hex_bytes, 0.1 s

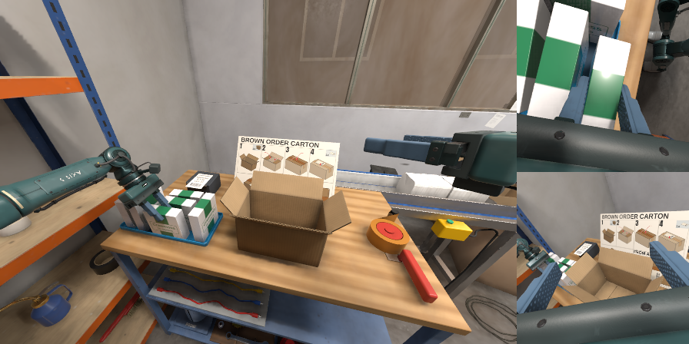R 219 98 262, -49 19 85, 87 12 48, 110. L -307 394 419, 48 87 -10, -21 0 -98, 35. Base. Head 8 30. Camera 507, 0 50 87, 100 0 0

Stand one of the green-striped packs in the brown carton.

8008008008008008000008087F8804800800800C47800800800800800
